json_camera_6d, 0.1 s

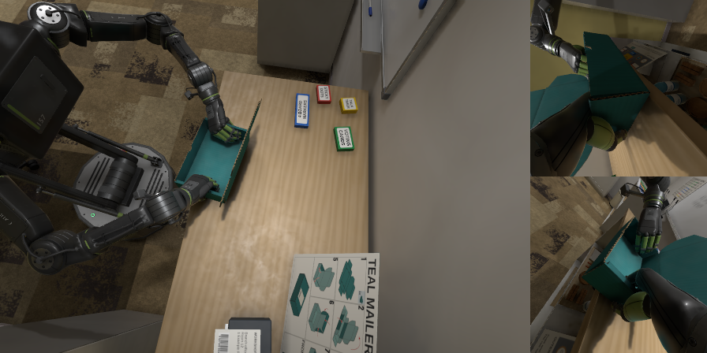R -196 62 906, 16 43 89, 30 -88 37, 8, tips 15 43 123, 20 64 123, 4 68 125, -12 65 121, -27 68 109. L -107 -142 990, 68 42 60, 23 -90 37, 5, tips 14 -34 124, 21 -53 124, 4 -54 124, -13 -54 122, -27 -54 110. Base. Camera 1689, 4 -37 -93
{"right": {"position": [-0.196, 0.062, 0.906], "rotation": [-0.940, -0.206, 0.271, 0.299, -0.879, 0.370], "gripper": 0.008, "thumb": [0.015, 0.043, 0.123], "index": [0.020, 0.064, 0.123], "middle": [0.004, 0.068, 0.125], "ring": [-0.012, 0.065, 0.121], "little": [-0.027, 0.068, 0.109]}, "left": {"position": [-0.107, -0.142, 0.990], "rotation": [-0.697, 0.115, 0.708, 0.226, -0.902, 0.368], "gripper": 0.005, "thumb": [0.014, -0.034, 0.124], "index": [0.021, -0.053, 0.124], "middle": [0.004, -0.054, 0.124], "ring": [-0.013, -0.054, 0.122], "little": [-0.027, -0.054, 0.110]}, "base": [0.000, 0.000, 0.000]}

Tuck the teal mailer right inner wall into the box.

{"right": {"position": [-0.194, 0.060, 0.906], "rotation": [-0.934, -0.194, 0.299, 0.300, -0.881, 0.367], "gripper": 0.005, "thumb": [0.015, 0.044, 0.123], "index": [0.021, 0.064, 0.123], "middle": [0.004, 0.064, 0.125], "ring": [-0.012, 0.062, 0.121], "little": [-0.027, 0.065, 0.109]}, "left": {"position": [-0.107, -0.137, 1.000], "rotation": [-0.679, 0.125, 0.723, 0.232, -0.898, 0.373], "gripper": 0.000, "thumb": [0.017, -0.056, 0.116], "index": [0.020, -0.046, 0.121], "middle": [0.004, -0.051, 0.123], "ring": [-0.013, -0.051, 0.120], "little": [-0.027, -0.053, 0.108]}, "base": [0.000, 0.000, 0.000]}
